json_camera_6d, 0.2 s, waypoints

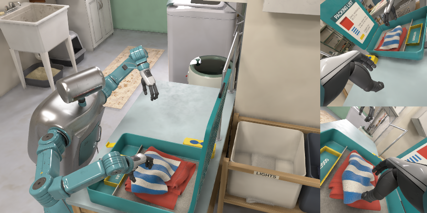R -79 275 1284, 15 72 68, 65 -59 48, 70, tips 15 4 124, 21 89 125, 4 89 125. L -56 -58 1602, 3 82 57, -59 -45 67, 50, tips 15 -14 125, 21 -79 126, 4 -79 126. Base. Camera 1893, -4 -82 -57
{"right": {"position": [-0.079, 0.275, 1.284], "rotation": [-0.748, -0.364, 0.555, 0.645, -0.594, 0.480], "gripper": 0.070, "thumb": [0.015, 0.004, 0.124], "index": [0.021, 0.089, 0.125], "middle": [0.004, 0.089, 0.125]}, "left": {"position": [-0.056, -0.058, 1.602], "rotation": [-0.805, 0.362, -0.469, -0.592, -0.446, 0.671], "gripper": 0.050, "thumb": [0.015, -0.014, 0.125], "index": [0.021, -0.079, 0.126], "middle": [0.004, -0.079, 0.126]}, "base": [0.000, 0.000, 0.000]}

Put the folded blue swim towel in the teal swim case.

{"right": {"position": [-0.079, 0.284, 1.278], "rotation": [-0.880, -0.247, 0.404, 0.459, -0.659, 0.596], "gripper": 0.070, "thumb": [0.015, 0.004, 0.124], "index": [0.021, 0.089, 0.125], "middle": [0.004, 0.089, 0.125]}, "left": {"position": [-0.056, -0.058, 1.602], "rotation": [-0.807, 0.363, -0.465, -0.589, -0.449, 0.672], "gripper": 0.050, "thumb": [0.015, -0.015, 0.125], "index": [0.021, -0.080, 0.126], "middle": [0.004, -0.079, 0.126]}, "base": [0.000, 0.000, 0.000]}
